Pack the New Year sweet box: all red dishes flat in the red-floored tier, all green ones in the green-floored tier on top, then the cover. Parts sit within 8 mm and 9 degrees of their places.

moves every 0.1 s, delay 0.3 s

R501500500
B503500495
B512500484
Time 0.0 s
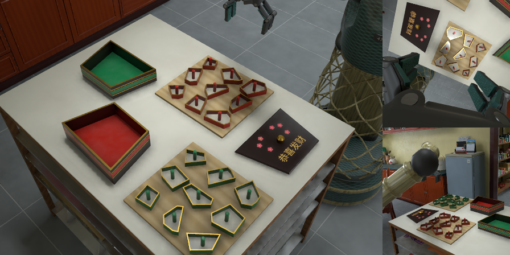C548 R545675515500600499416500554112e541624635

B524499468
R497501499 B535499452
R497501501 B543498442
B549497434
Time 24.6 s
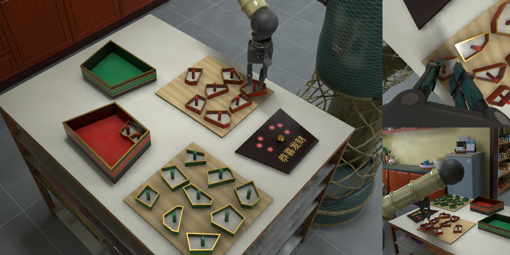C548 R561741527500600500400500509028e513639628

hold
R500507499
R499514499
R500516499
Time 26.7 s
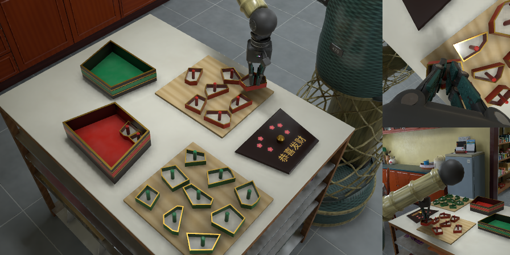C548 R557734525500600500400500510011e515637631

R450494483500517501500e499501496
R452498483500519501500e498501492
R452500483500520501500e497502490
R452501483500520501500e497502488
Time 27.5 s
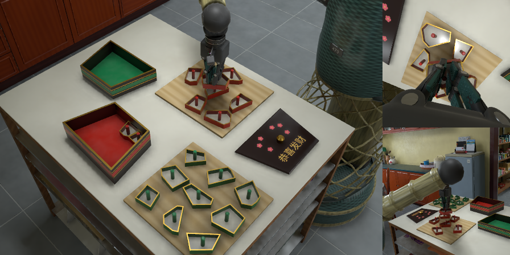C548 R519726512501600500415501552011e514637629

R452501483500520502500e496503479
R452501483500520502500e496504477
R452501483500520501500e497505476
R452501483500519501500e497506474
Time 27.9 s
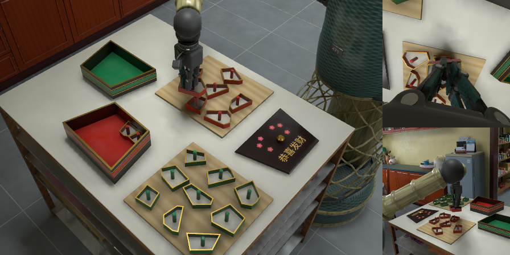C548 R495726505501600500436500577011e512639619

R452500483500519501500e497507473
R453500482500520501500e497508471
R452501482500520502500e497509469
R452501482500519502500e498511467
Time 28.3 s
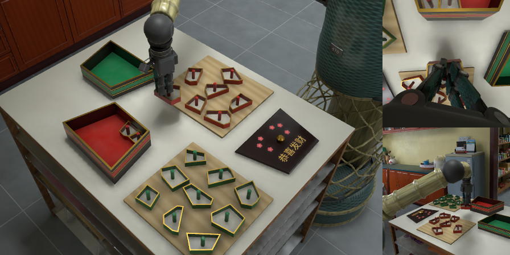C548 R474726498501600500461500592011e510642608

R452501482500519501500e498514464
R451502483500518501500e498518460
R452503482500515502500e500520459
R458505484500510502500e500523461
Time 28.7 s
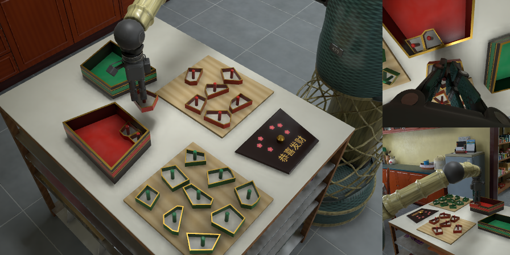C548 R453726490501600500489500599011e509647594

R466505487500506502500
R476506492
R486507495500501501500
R494505497
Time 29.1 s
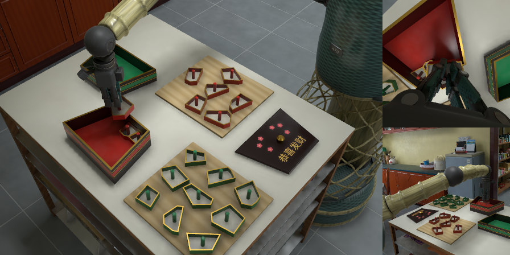C548 R435727484501600500505500600011e509657577

hold
hold
hold
hold
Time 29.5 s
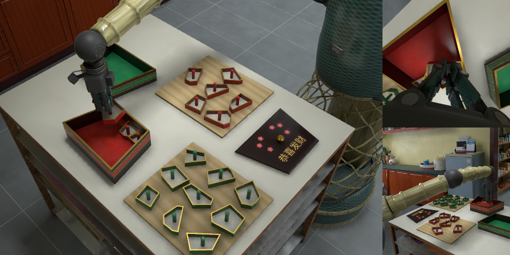C548 R431729483500600500506500600011e509660573

hold
R501504500
R502509500
R501514500
R500515501
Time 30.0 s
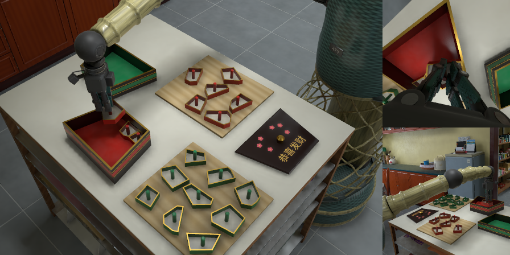C548 R431730483500600500506500600011e509660573

R500514501
R500511501
R500506500
hold
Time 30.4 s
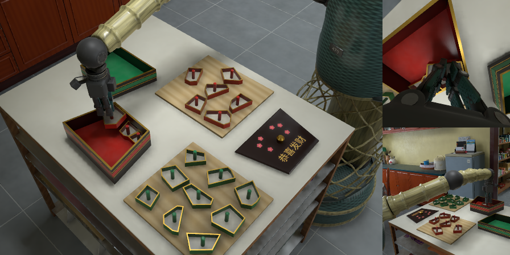C548 R431737483500600500506500600011e509662573

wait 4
R500500500500501500500
R500501500
R501503500
R501505500
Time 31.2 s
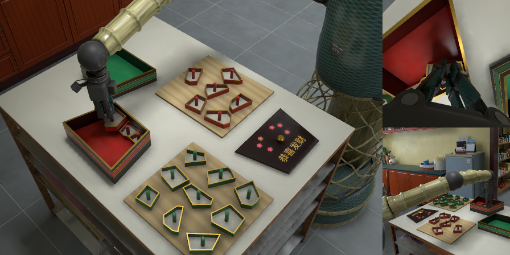C548 R431738483500600500506500600011e508663573

R501505501
R501505502e497505503
R502505502
R503505502
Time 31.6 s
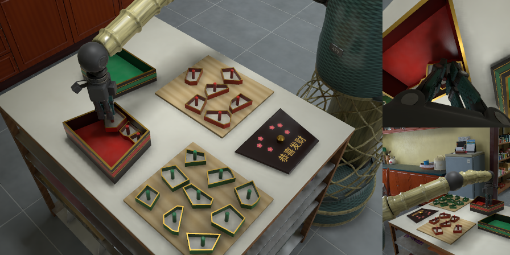C548 R431740483500600500507500600011e508664573

R503504501
R502504500
R500505500
R500505500
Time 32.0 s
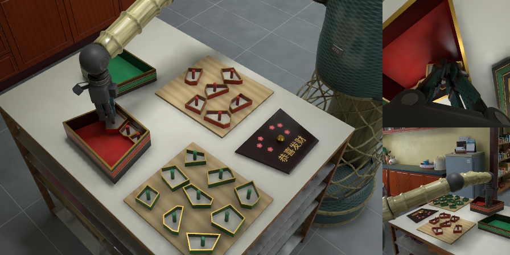C548 R431742484500600500507500600011e508665575

hold
hold
hold
hold
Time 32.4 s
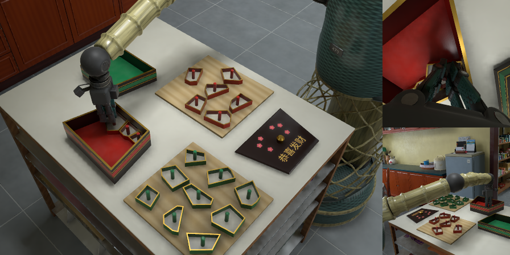C548 R432745484500600500507500600011e507666575

hold
hold
hold
R500499500500500500510
R500499500500500500507
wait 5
